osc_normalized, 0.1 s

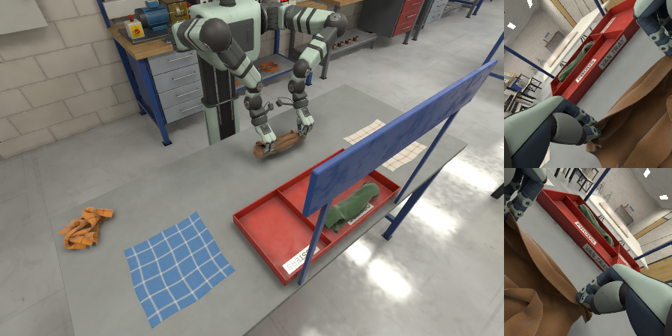R 465 -83 65, -4 4 -100, 100 -4 -4, 0, tips 11 37 103, 17 36 103, 3 42 106, -11 38 102. L 470 86 68, -5 -5 -100, -100 2 5, 0, tips 13 -33 106, 19 -41 105, 4 -42 107, -11 -38 102. Base. Camera 1082 -582 770, -58 39 -72, 57 82 -1

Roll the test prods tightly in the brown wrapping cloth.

[-0.027, 0.000, 0.012, 0.000, 0.000, 0.000, 1.00, 0.000, 0.000, 0.000, 0.000, 0.000, 0.000, 0.000, 0.000, 0.000, 0.000, 0.000, 0.000, -0.026, 0.001, 0.008, 0.000, 0.000, 0.000, 1.00, 0.000, 0.000, 0.000, 0.000, 0.000, 0.000, 0.000, 0.000, 0.000, 0.000, 0.000, 0.000, 0.000, 0.000, 0.000]
